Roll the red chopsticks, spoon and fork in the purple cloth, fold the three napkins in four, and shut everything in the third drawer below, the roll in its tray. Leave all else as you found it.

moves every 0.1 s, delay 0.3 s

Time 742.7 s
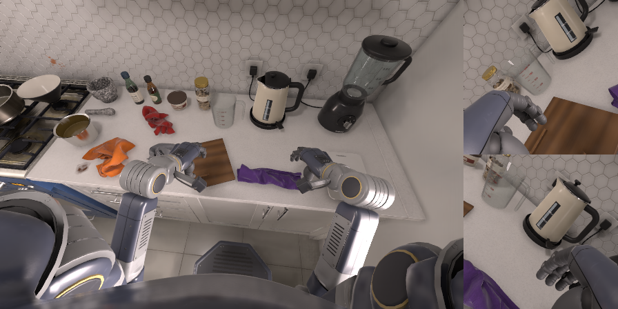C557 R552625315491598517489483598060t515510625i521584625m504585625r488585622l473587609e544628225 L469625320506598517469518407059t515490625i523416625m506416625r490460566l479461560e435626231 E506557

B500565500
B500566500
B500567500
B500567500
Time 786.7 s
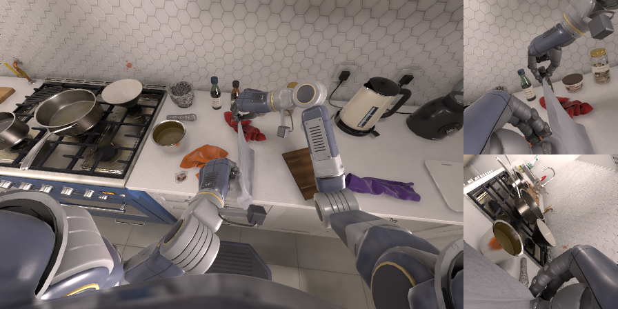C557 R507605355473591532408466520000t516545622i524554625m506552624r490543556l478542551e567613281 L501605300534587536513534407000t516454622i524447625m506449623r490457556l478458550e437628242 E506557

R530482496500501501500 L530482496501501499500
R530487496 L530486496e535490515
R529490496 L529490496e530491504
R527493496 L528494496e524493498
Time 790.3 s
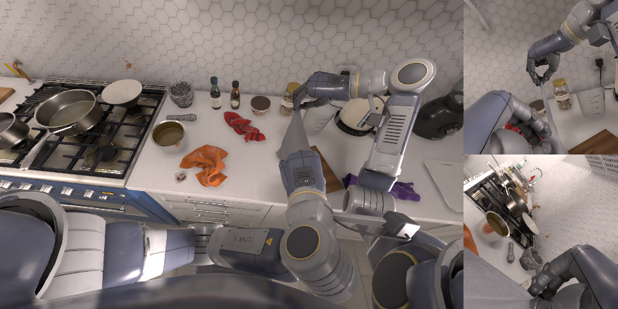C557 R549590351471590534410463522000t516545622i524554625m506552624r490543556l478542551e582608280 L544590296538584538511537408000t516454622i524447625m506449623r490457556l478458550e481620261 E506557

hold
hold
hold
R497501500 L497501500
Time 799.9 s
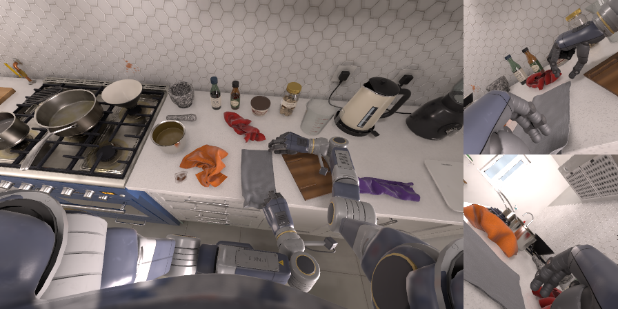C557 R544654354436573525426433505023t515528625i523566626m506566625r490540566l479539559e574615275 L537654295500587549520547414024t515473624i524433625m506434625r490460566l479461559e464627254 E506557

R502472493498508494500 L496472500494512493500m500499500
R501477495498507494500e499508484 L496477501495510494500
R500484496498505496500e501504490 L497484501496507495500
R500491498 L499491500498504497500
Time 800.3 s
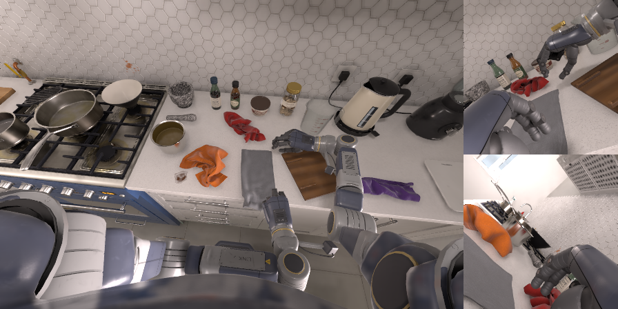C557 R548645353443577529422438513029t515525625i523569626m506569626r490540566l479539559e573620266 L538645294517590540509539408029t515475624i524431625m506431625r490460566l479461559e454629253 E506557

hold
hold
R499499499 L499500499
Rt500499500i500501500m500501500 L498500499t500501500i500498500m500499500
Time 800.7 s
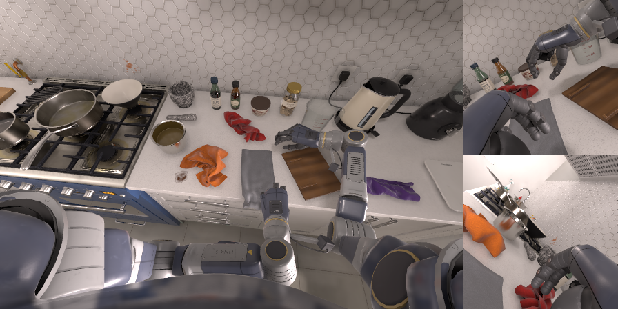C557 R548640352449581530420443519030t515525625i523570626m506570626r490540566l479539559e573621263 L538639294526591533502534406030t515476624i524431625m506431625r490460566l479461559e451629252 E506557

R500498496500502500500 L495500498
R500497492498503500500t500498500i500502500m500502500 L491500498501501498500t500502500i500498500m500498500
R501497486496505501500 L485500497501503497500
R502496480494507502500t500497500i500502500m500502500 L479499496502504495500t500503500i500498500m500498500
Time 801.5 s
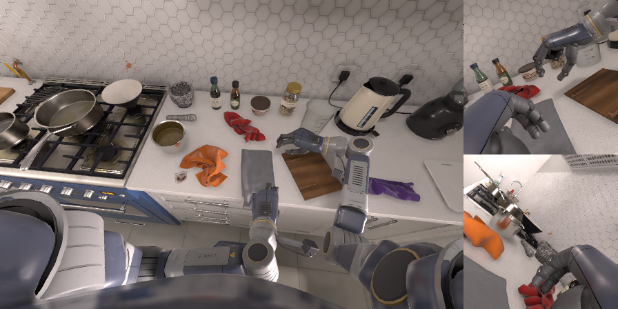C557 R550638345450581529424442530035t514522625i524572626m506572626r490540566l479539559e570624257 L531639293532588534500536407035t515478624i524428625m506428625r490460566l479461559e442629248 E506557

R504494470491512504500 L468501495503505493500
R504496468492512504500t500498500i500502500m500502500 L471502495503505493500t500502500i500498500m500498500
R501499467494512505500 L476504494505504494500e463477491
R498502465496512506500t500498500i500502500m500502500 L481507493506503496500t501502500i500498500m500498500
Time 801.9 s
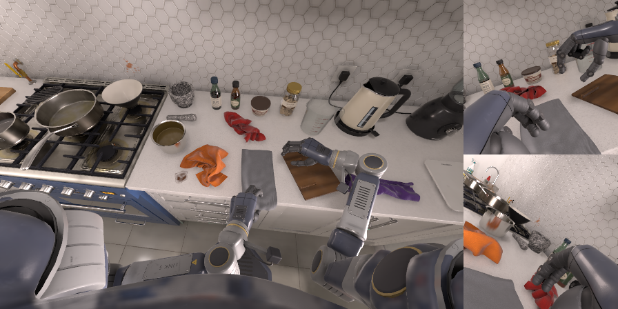C557 R552635332450582528435443551040t515519625i524574626m506574626r490540566l479539559e562628245 L518639291544583534496540408040t515480624i524426626m506425626r490460566l479461559e420624238 E506557

R494505463499512506500 L488511493507501498500
R492507461501513507500t500498500i500502500m500502500 L493513493509500499500t500503500i500498500m500498500
R491509461502513508500 L496513492509500499500t500502500m500499500
R490511461503513508500t500498500 L497514492509500499500t500502500m500499500
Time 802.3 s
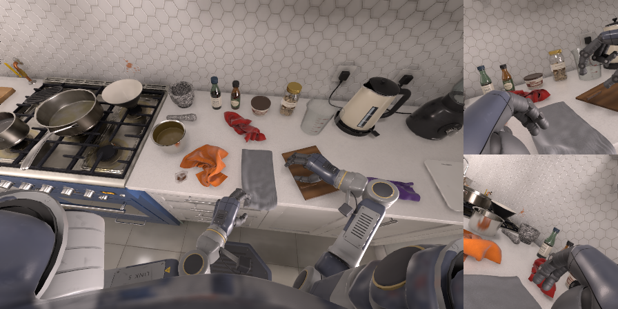C557 R552635318449580531451443566044t515518625i524576626m506576626r490540566l479539559e548629234 L508641289552577537494547412044t515482624i524424626m506423626r490460566l479461559e404614233 E506557

R489512461503513507500e446475487 L497514493509500499500
R489513462502512507500e449473497 L498514493509500500500
R487516467503512507500e457475504 L499515494509500500500
R485521471505511506500e467478504 L501516495509500499500
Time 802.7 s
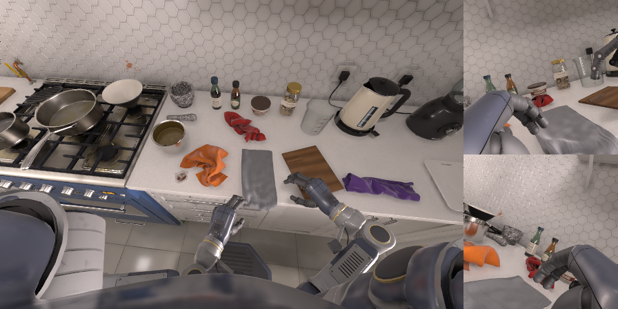C557 R548639301448573545472436572047t515516625i524578626m506578626r490540566l479539559e525623221 L507647287553570547495558419047t515484624i524422626m506422626r490460566l479461559e401612235 E506557

R483526477506509505500e477483503 L502516495509500499500
R482529481506508505500e487487497 L504516496508500500500
R484529486506507504500e494493495 L504516497506500500500
R486526489505506503500 L504513498505500500500
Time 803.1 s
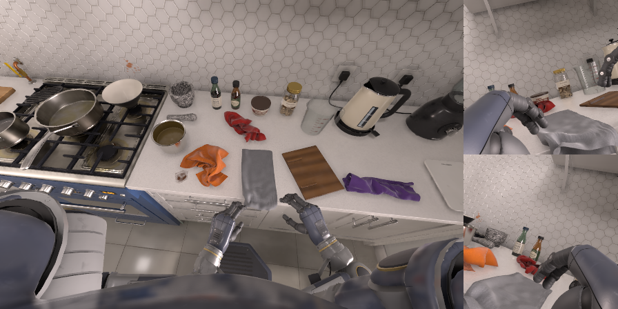C557 R541648287451564560493429570048t515515625i524578626m506578626r490540566l479539559e503610222 L507654284554561558496570429048t515485624i524422626m506422626r490460566l479461559e405615238 E506557

R491519492504504502500 L503509498504500500500
R494511495502502501500 L502505499503500500500
R497505498 L501502500
hold
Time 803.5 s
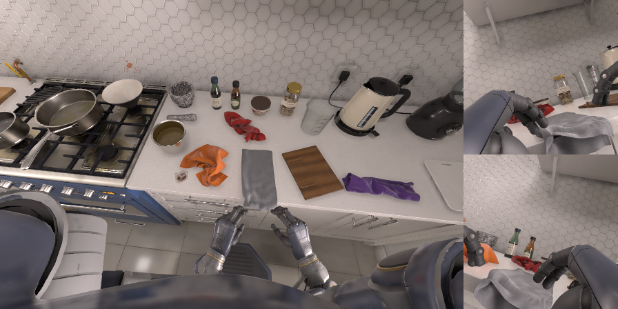C557 R535658283454557569503424565048t515515625i524578626m506578626r490540566l479539559e501608221 L508659284554557562496576435048t515485624i524422626m506422626r490460566l479461559e408618240 E506557

hold
hold
hold
hold
R502500500 L501501500
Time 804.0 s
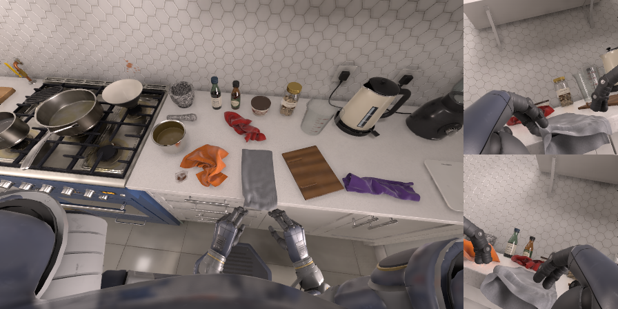C557 R534660282455556570504423564048t515515625i524578626m506578626r490540566l479539559e502608221 L508660284554556563496577436048t515485624i524422626m506422626r490460566l479461559e410619240 E506557

hold
R502500500
R501500500
hold
R500500500t500497500i500503500m500503500 L501500500t500503500i500497500m500497500
R500502502502500500500 L502502502501500500500
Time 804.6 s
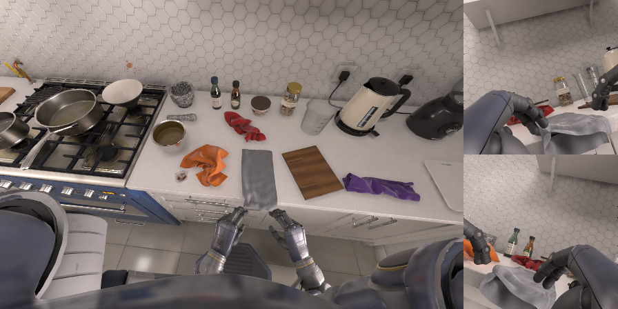C557 R535660282455556569504423564048t515515625i524578626m506578626r490540566l479539559e502608221 L508660284554556563496577436048t515485624i524422626m506422626r490460566l479461559e410619240 E506557

R500504505504500500500i500503500m500503500 L502504505503500500500t500503500i500496500m500497500
R501505507505500500500t500497500i500504500m500503500 L503505508505500500500t500503500i500496500m500497500
R501506508506500500500t500497500m500503500 L504506509506500500500t500503500m500497500
R501507509506500500500t500495500i500504500m500505500 L503507510507500500500t500504500i500496500m500496500
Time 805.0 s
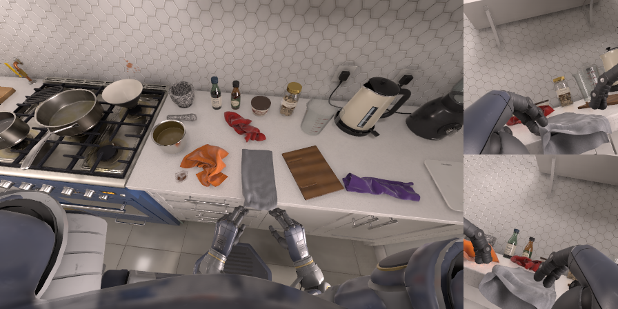C557 R535661283455554571504422563052t515513625i524580626m506580626r490540566l479539559e502609221 L509661285554555564496577437053t515487624i524420626m506419626r490460566l479461559e411619240 E506557

R500507510506500500500i500503500 L503507510507501499500
R500507510506500499500t500495500i500505500m500505500 L503507510506501499500t500505500i500495500m500495500
R500507509507500499500 L504507511506500500500i500497500
R501506510506500500500 L503506512506499500500t500503500i500497500
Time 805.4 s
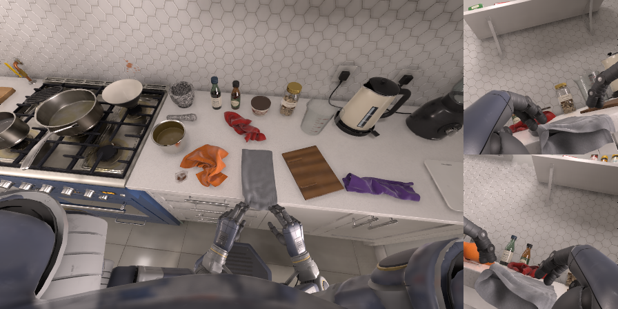C557 R535663287455548575504417556061t515509625i524585626m506585626r490540566l479539559e506612222 L510663289554548569496583445061t515491624i524415626m507415626r490460566l479461559e414622241 E506557

R501505512504500500500 L503504512505500500500
R501503515503500500500 L502502515503500500500
R501501517 L501500517
R501500518 L501499518
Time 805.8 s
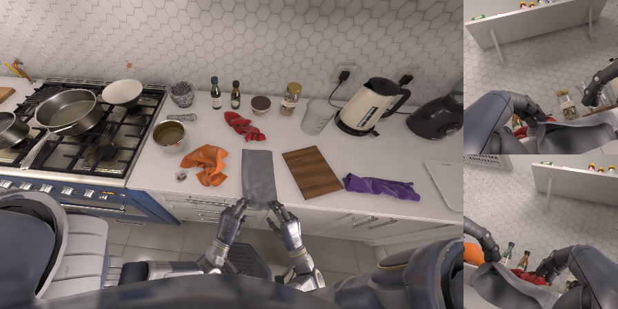C557 R535666292455541579503412548069t514505625i524589626m506589626r490540566l479539559e510616224 L511666294555542573497588452069t515495624i524411626m507411626r490460566l479461559e419624243 E506557

R501499518i500502500 L501498517501500500500t500499500
R501498515501500500500t501504500i500499500m500498500r500500499 L501498515t501500500i500501500
R501499513t501509500i500497500m500495499r500500497l500501498 L501498512t500499500i500502500m500502500
R501499510t501515499i499493500m500492499r500500497l500500498 L501497507t500495500i499502500
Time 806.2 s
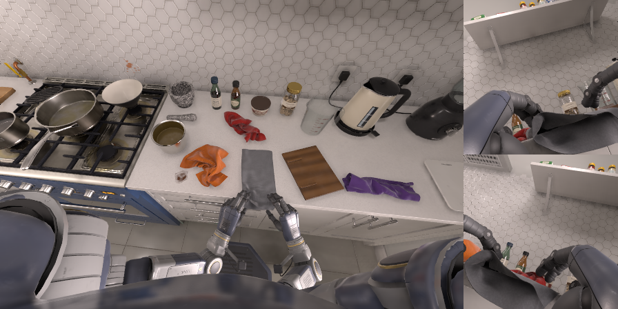C557 R535666300455540580503411546069t514505625i524589626m506589626r490540566l479539559e513618226 L512666302555540573497589454069t515495624i524411626m507411626r490460566l479461559e421625243 E506557

R501498506t501515499i499492500m500491499r500500497l500501498 L501496503t500489500i499504500m500505499r500499498l500499498
R501497502t499495500i500499500m500501501r500500502l500500502 L500496499t501482499i499508500m500509499r500500497l501500497
R500497497t499494500i501499499m500502500r500500504l500500505 L500496495t501483499i500509500m500510499l501500497
R500496493499499501500t499494500r500500505 L500496492t500501500i501500500m500500501r500500502l500501502
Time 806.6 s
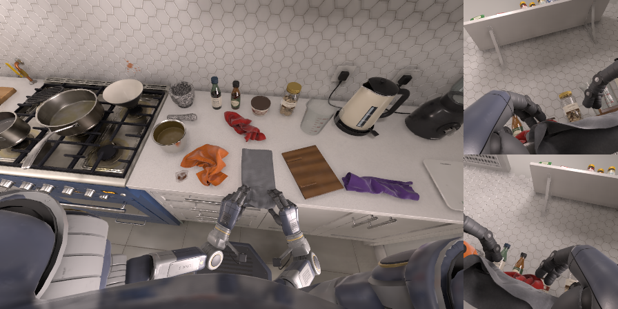C557 R536665304456539581503411545050t516517624i523583626m506581625r490540561l479539556e513618227 L512664306555540574497589454062t515490624i523413626m507414625r491460565l479461559e422625243 E506557

R499495490t500501500i500497500m500497500r499501504l500500502 L500495490499500499500i501501500m500500501l500500503
R499495489499500500500t500506500r500501501l500500499 L499495489498500500500l500500502
R499495491498500500500t500503500i500497500l500500499 L499496490t500498500i500504500m500504500l500500501
R500494492i500499500 L500495492498500500500t500495499m500503499
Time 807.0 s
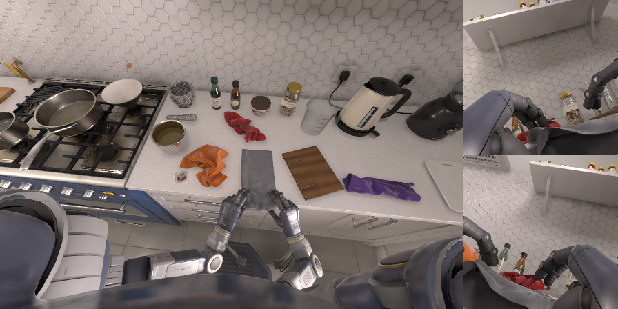C557 R535663301455540580503411546057t515510624i524582625m506583625r490540565l479539560e512617225 L512663303555540574497589454051t515485625i524419626m507420625r491460564l479461558e420624242 E506557

R500494493498499500500t500506499i500496499m500496499r500500499l500500499 L500494494498500500500t501486498i499506499m500506498r499500498l500499498
R500495494t500503500i500497500m500497500r499500500l500500501 L500495495498500500500t501478496i499510498m499510497r500500497l501500497
R500496496499500500500t500505500i500497500m500497500l501500500 L500496495i499509499r500500497l501500497
Rt500499500i500500501m500500501r500500501l500500501 Lt499510502i500497501m500496502r500500502l500500502
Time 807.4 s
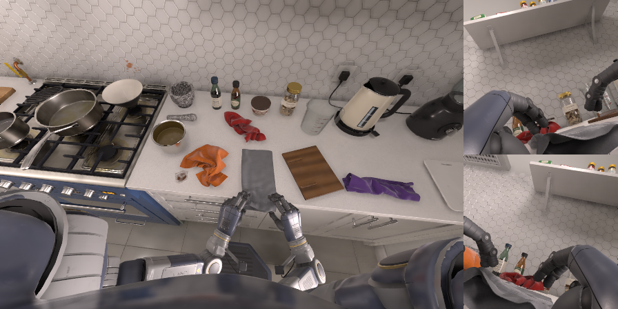C557 R535661298455542579503412548051t515514624i524579625m506580625r490541566l479539559e509615224 L512661300555542572497587451045t515483624i524422626m507423625r491460566l479461560e418623242 E506557

R500499499t500499500i500499500m500499500 Lt499517503r500500502l500500502
Lr500500502
Lr500500501l500500501
hold
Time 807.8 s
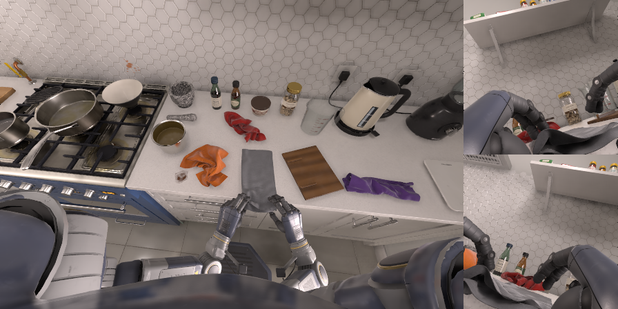C557 R535660296455543578503413550044t515518624i524577626m506577625r490540566l479539560e508614224 L511660298555543572497587450031t515473623i523427625m506427624r490460564l479461558e416623242 E506557

Ri500501500
hold
Rt500503500i500498500m500498500 Lt500496500i500504500m500504500
Rt500505500r500500499l500500499 L500499500t500495499i500503499m500503499
R500499499499500500500t500502500m500498500 L500498500499500500500t500497500i500503500m500503500
R499499499498500500500t500502500 L500498501t500498500m500501500
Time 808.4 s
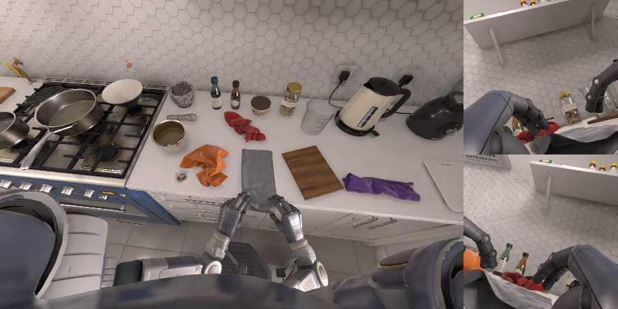C557 R535660296455543578503413549044t515517624i524576625m506576625r490540566l478539560e508614223 L511660298555543572497587450044t515483624i523424626m506423626r490460566l479461560e416623242 E506557

R498499499t501508499i500496500m500495499r500500498l501500498 L500498501499500500500t501493499i500504499m500504499r500500498l500500498
R498499500499500500500t500504500m500495500r500500501l501500500 L500497501498500500500t500497500i500505500m500505500r499500500l501500500
R499499500498500500500t500503500i500496500r500500501 L500497502t500497500r500500501
Rt499502500i500496500m500496500 L500498501499500500500i500503501m500504501r500500501l500500501
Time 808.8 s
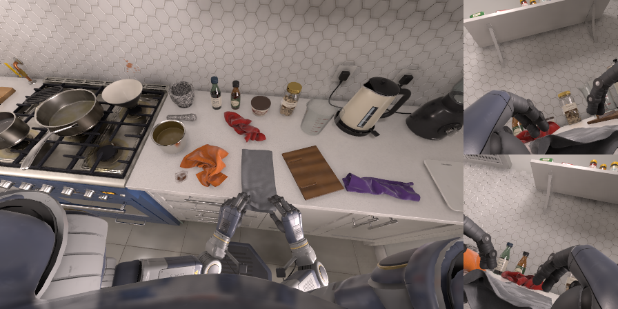C557 R535660296455544578503414551038t515520624i523574625m506574625r490540566l478539559e507613223 L512659299555544571497586449037t515479624i523427625m506427625r490460566l479461560e416622241 E506557

R500500499t500499500i500501500m500500501 L500498501t500498501i500503500m500503500
Rt500507499i500497500m500497500r500500499 Lt500501501i500501500m500501500
Rt500501500i500499500m500499500r499500500 Lt500493499i500505499m500504499r500500499l500500499
Rt501507498i500495499m500496498r500500498l500500499 Lt500496500i500503500m500503500r499500500l501500500
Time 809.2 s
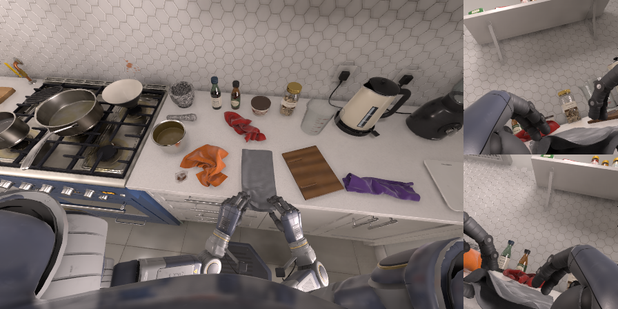C557 R534659296455546577503415553028t515525624i523569625m506568625r490540566l479539559e506612223 L511659300555545570497585447027t515474624i523432626m506432625r490460566l479461560e415622241 E506557

Rt500501501i500496500m500497500r500500501l500500501 Lt500494499i500503499m500503499r500500499
Rt500504500i500498500m500497500r501500500l500500499 Lt500500501i501500500m500501500r500500501
Rt499497501m500500501r500500501l500500501 Lt500496499i500502499m500502499r501500500
Rt500502500i500499500m500499500 Lt500500501i500500501m500501501
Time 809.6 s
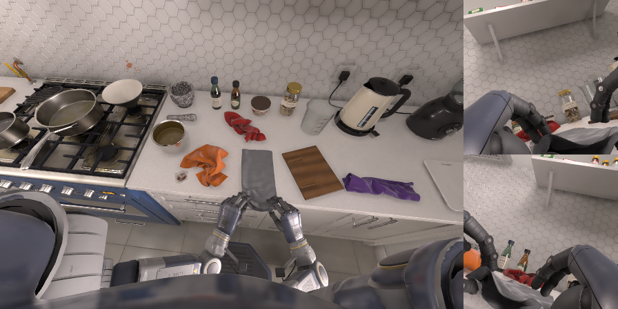C557 R534660296455546577503415553020t516531623i524566625m506565624r490540565l479539559e506612223 L511658300555546570497585447018t515470624i523437625m506436625r490460566l479461559e415622241 E506557

R500500499t501508498i499495499m500496499r499500498l500500499 Lt500497499i499500500m500501500
Rt500501500i500499500m500499500r499500500l501500500 L501500500t501490497i499504499m500504499r499500498l500500498
Rt500505499i500498500m500497499r500500499l500500499 Lt501482494i499509498m500508497r499500497
R500500500t499497501i501500501m500500501r500500501l500500501 Li499508498l500500497
